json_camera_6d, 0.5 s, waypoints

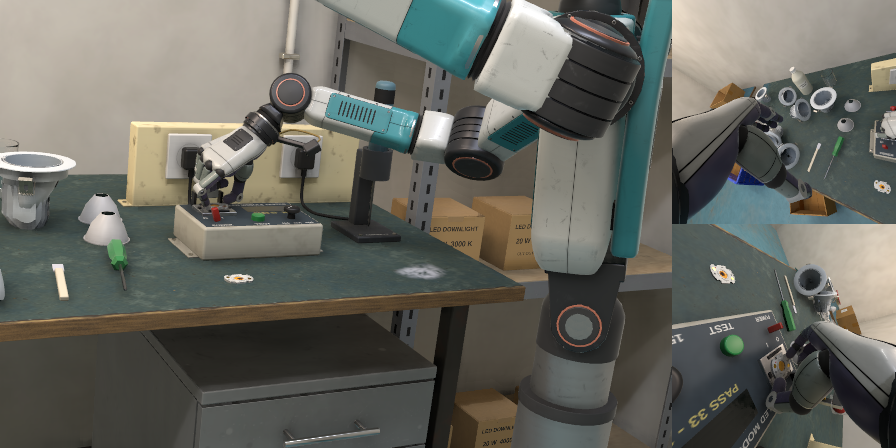R -202 -30 1745, -37 83 41, -62 11 -77, 15, tips 17 23 105, 17 72 105, 7 33 78, -8 30 70, -17 31 63. L -194 -339 1424, -11 96 26, 95 18 -26, 93, tips 15 10 122, 21 -103 119, 4 -105 123, -13 -106 119, -28 -102 98. Camera 517, 11 -96 -26
{"right": {"position": [-0.202, -0.030, 1.745], "rotation": [0.687, 0.547, -0.478, -0.623, 0.105, -0.775], "gripper": 0.015, "thumb": [0.017, 0.023, 0.105], "index": [0.017, 0.072, 0.105], "middle": [0.007, 0.033, 0.078], "ring": [-0.008, 0.030, 0.070], "little": [-0.017, 0.031, 0.063]}, "left": {"position": [-0.194, -0.339, 1.424], "rotation": [0.296, -0.221, 0.929, 0.949, 0.180, -0.260], "gripper": 0.093, "thumb": [0.015, 0.010, 0.122], "index": [0.021, -0.103, 0.119], "middle": [0.004, -0.105, 0.123], "ring": [-0.013, -0.106, 0.119], "little": [-0.028, -0.102, 0.098]}}

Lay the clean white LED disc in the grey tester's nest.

{"right": {"position": [-0.202, -0.026, 1.744], "rotation": [0.689, 0.547, -0.476, -0.621, 0.106, -0.777], "gripper": 0.011, "thumb": [0.017, 0.026, 0.103], "index": [0.017, 0.069, 0.105], "middle": [0.007, 0.033, 0.078], "ring": [-0.008, 0.030, 0.068], "little": [-0.017, 0.031, 0.064]}, "left": {"position": [-0.194, -0.338, 1.422], "rotation": [0.294, -0.222, 0.930, 0.950, 0.180, -0.257], "gripper": 0.093, "thumb": [0.015, 0.010, 0.122], "index": [0.021, -0.103, 0.119], "middle": [0.004, -0.105, 0.123], "ring": [-0.013, -0.106, 0.119], "little": [-0.028, -0.102, 0.098]}}
